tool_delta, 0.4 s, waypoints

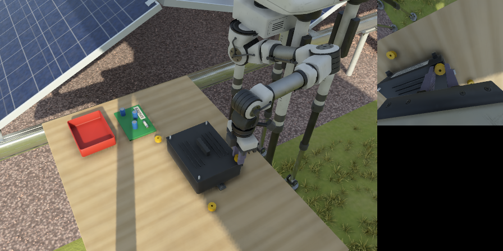R 157 826 692, 0 100 0, 35 0 -94, 24. Base. Camera 914, 0 70 71, 100 0 0

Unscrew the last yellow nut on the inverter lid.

R501499500500500387490 B500500500
